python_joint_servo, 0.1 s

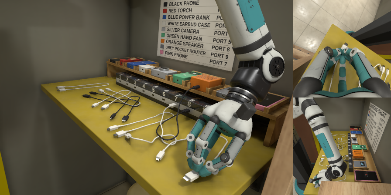R joints 43 87 61 -27 67 -93, 341 -400 34, -64 3 -76, 29 94 -20, 8, tips 0 -12 147, 8 -3 145, 8 10 146, -5 10 145, -9 -4 145. Torso joints 964. Base. Camera 28 -582 300, 62 71 -34, 77 -64 5
arm.servo_j([0.745, 1.516, 1.072, -0.465, 1.170, -1.624])
arm.gripper.move(0.008)
arm.move_thumb(0.000, -0.012, 0.147)
arm.move_index(0.008, -0.003, 0.145)
arm.move_middle(0.008, 0.010, 0.146)
arm.move_ring(-0.005, 0.010, 0.145)
arm.move_little(-0.009, -0.004, 0.145)
torso.move(0.964)
base.move(0.000, 0.000, 0.000)

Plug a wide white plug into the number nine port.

arm.servo_j([0.745, 1.476, 1.114, -0.466, 1.169, -1.624])
arm.gripper.move(0.000)
arm.move_thumb(0.000, -0.008, 0.145)
arm.move_index(0.006, -0.002, 0.144)
arm.move_middle(0.004, 0.007, 0.144)
arm.move_ring(-0.005, 0.007, 0.144)
arm.move_little(-0.007, -0.002, 0.144)
